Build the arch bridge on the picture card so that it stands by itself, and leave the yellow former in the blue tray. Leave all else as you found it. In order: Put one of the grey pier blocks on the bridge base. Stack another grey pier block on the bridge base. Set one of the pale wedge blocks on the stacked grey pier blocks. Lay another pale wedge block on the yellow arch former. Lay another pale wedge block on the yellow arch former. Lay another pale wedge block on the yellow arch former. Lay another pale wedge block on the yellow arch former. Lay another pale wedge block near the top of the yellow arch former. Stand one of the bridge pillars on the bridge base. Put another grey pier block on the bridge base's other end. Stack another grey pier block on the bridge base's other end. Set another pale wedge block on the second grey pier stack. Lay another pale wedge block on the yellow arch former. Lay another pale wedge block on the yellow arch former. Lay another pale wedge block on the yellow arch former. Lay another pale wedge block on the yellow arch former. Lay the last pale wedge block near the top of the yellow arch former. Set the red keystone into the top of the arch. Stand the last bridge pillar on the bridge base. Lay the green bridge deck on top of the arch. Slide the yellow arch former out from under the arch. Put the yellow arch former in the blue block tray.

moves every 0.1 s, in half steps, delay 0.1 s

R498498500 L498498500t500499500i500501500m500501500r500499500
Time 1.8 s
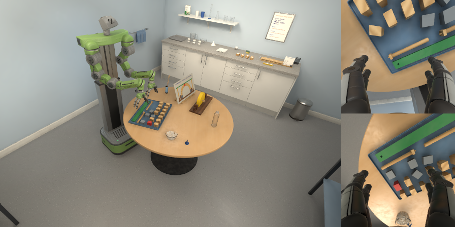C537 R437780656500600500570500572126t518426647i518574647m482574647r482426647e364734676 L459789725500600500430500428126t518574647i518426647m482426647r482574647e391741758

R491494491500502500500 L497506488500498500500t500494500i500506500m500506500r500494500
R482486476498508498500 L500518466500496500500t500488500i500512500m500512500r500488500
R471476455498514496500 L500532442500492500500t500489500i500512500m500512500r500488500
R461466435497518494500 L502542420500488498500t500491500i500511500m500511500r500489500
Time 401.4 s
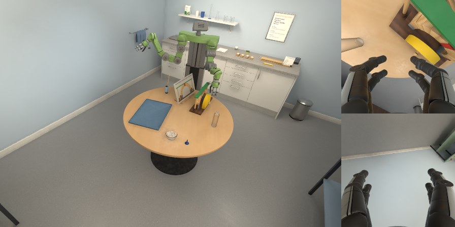C537 R404710867429571498468465412126t518426647i518574647m482574647r482426647e493730872 L633763702499600500483500598051t519534646i518467647m482467646r482533646e634719776

B521442558
B522439561
B523437563
B524436564
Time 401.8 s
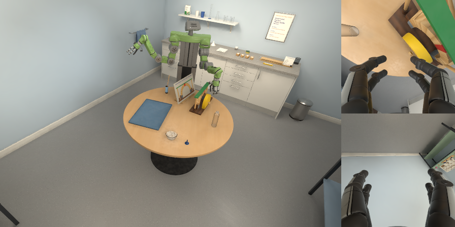C537 R381711832431571485484466407126t518426647i518574647m482574647r482426647e470730853 L636763710500600500466500594051t519534646i518467647m482467646r482533646e625719783

B524436565
B524436565
B524436564
B523437563
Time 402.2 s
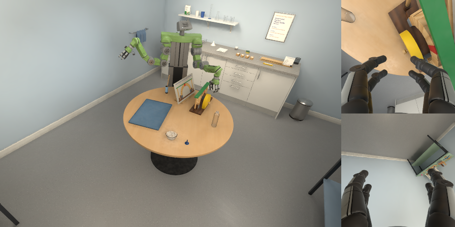C537 R364711790435571473502466406126t518426647i518574647m482574647r482426647e447730828 L637763719500600500448500586051t519534646i518467647m482467646r482533646e613719788

B522440562
B521442559
B520445555
B518449551
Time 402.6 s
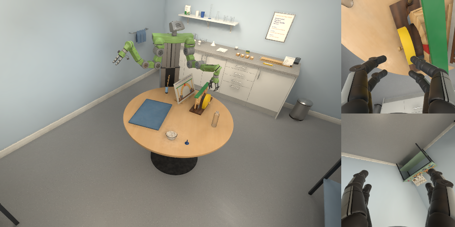C537 R355711749441571461519466408126t518426647i518574647m482574647r482426647e430730800 L637763727500600500434500575051t519534646i518467647m482467646r482533646e601719792

B517453547
B515457543
B513463537
B510469531
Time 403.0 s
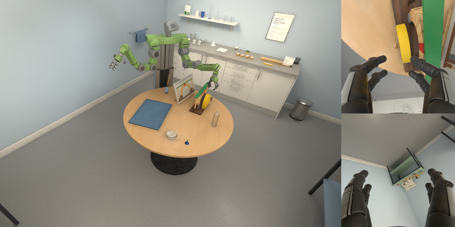C537 R354711716447571454531466411126t518426647i518574647m482574647r482426647e421730777 L636763733500600500424500565051t519534646i518467647m482467646r482533646e591719792

B508475525
B506481519
B504487513
B502494507
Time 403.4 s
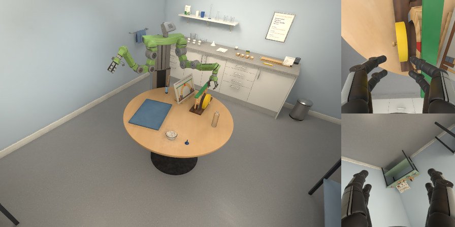C537 R355711700450571450537466414126t518426647i518574647m482574647r482426647e417730763 L635763737500600500420500560051t519534646i518467647m482467646r482533646e585719792

hold
hold
hold
hold
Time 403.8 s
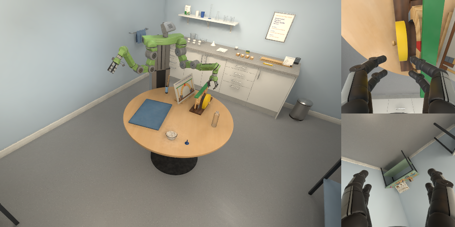C537 R356711699451571450538466414126t518426647i518574647m482574647r482426647e417730761 L636763737500600500420500559051t519534646i518467647m482467646r482533646e585719792

hold
L498508502497500506500
L500518502492498515500
L504530504490496523500
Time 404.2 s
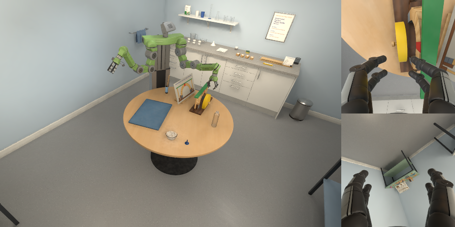C537 R356711699451571450538466414126t518426647i518574647m482574647r482426647e417730761 L635764737497600498419499559051t519534646i518467647m482467646r482533646e585719793

L504536504487496529500e533506508
L504540504484496533500
L502542504484496533500
L500540502484494533500
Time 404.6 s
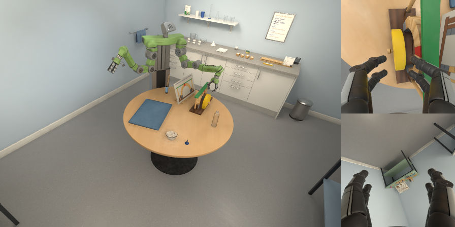C537 R356711699451571450538466414126t518426647i518574647m482574647r482426647e417730761 L635772737476596489419487558051t519534646i518467647m482467646r482533646e591720794

L500538504487494531500
L502528504488496523500
L502520504490498515500
hold
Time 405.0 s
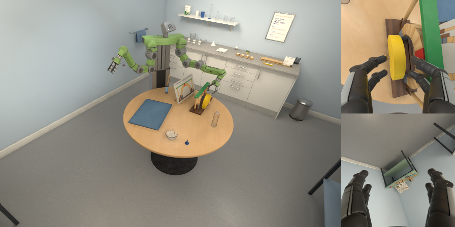C537 R356711699451571450538466414126t518426647i518574647m482574647r482426647e417730761 L635779737458588479421476557051t519534646i518467647m482467646r482533646e599720796

hold
hold
L498500502500500500500
hold
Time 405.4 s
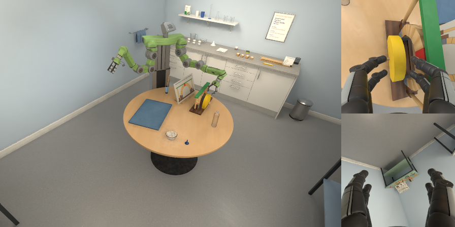C537 R356711699451571450538466414126t518426647i518574647m482574647r482426647e417730761 L635780737457587478422475557051t519534646i518467647m482467646r482533646e600720796

hold
L492514499
L484530496500498502500
L482536496
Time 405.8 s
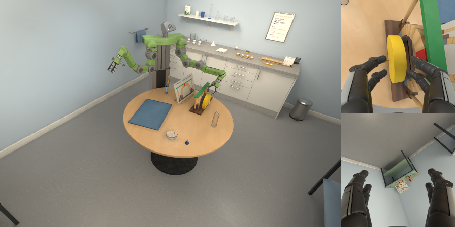C537 R356711699451571450538466414126t518426647i518574647m482574647r482426647e417730761 L634782736456587478422475557051t519534646i518467647m482467646r482533646e600721796

L485532494
L483530494
L485528494
L486526497
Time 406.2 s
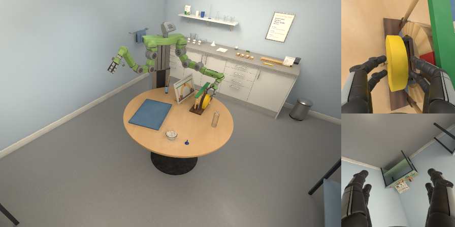C537 R356711699451571450538466414126t518426647i518574647m482574647r482426647e417730761 L630789735456587478421474556051t519534646i518467647m482467646r482533646e598726796

L486522497
L492512499
hold
hold
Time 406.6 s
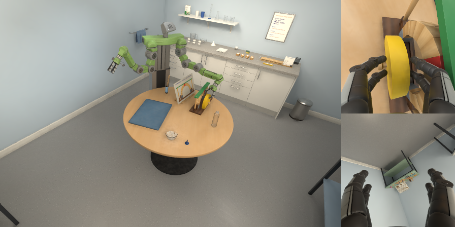C537 R356711699451571450538466414126t518426647i518574647m482574647r482426647e417730761 L628793734456587478421474556051t519534646i518467647m482467646r482533646e596729795

Lt500497500i500503500m500502500r500498500
Lt500492500i500509500m500508500r500492500
Lt500494500i500504500m500504500r500495500
Lt500491498i500513497m500513497r500487497
Lt500481493i500528489m500528490r500472490
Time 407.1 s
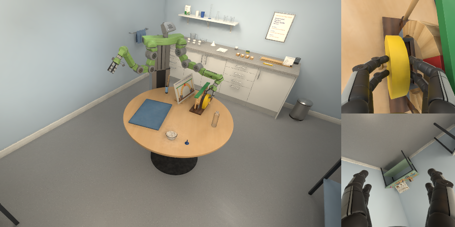C537 R356711699451571450538466414126t518426647i518574647m482574647r482426647e417730761 L629793734456587478421475556039t519528647i518472647m482472646r482528646e596729796

Lt500470487i500542479m500542480r500459480
Lt500469486i500543477m500542478r500458478
Li500542478
hold
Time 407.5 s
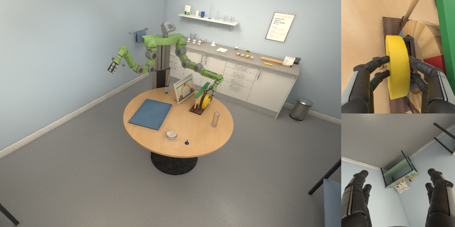C537 R356711699451571450538466414126t518426647i518574647m482574647r482426647e417730761 L629793734456587478421475556033t519524645i518476645m482475645r482524645e596729796

Lm500542478r500460479
Lt499471487
hold
hold
L498496504
hold
L498496502
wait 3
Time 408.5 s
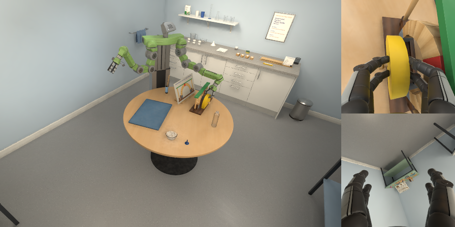C537 R356711699451571450538466414126t518426647i518574647m482574647r482426647e417730761 L628793734456587478421475556033t518524645i518476645m482475645r482524645e596729796

L505484507e506496499
L513470509e510494501
L521454512
L523448514
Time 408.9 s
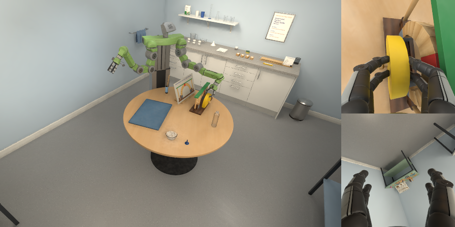C537 R356711699451571450538466414126t518426647i518574647m482574647r482426647e417730761 L630790735456587478421475556033t518524645i518476645m482475645r482524645e596729796

L521450514
L515462512
L509478507
hold
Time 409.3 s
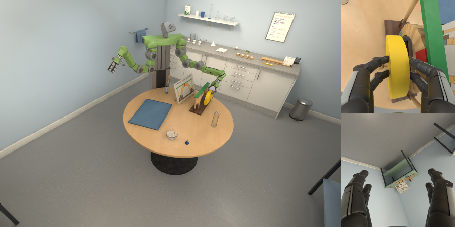C537 R356711699451571450538466414126t518426647i518574647m482574647r482426647e417730761 L634781737456587478421475556032t518524645i518476645m482475645r482524645e599723797

hold
hold
L487476491
L474454479500498500500
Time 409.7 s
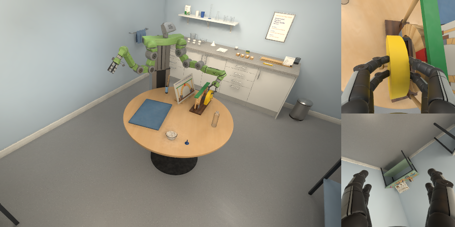C537 R356711699451571450538466414126t518426647i518574647m482574647r482426647e417730761 L634781737456587478421474556033t518524645i518476645m482475645r482524645e600722796

L463432466500496500500
L454420457500496500500
L451410451498496500500
L449410450500496500500
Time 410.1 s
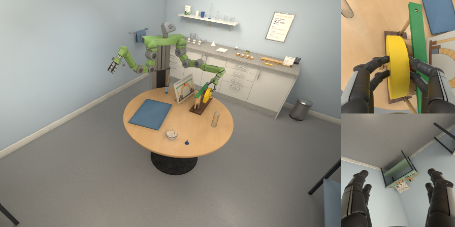C537 R356711699450571450538466414126t518426647i518574647m482574647r482426647e417730761 L626767728457587476420475554032t518524645i518476645m482475645r482524645e595715794

L451408451500496500500
L451408451500496502500
L451408451500496502500
L449410450500494500500
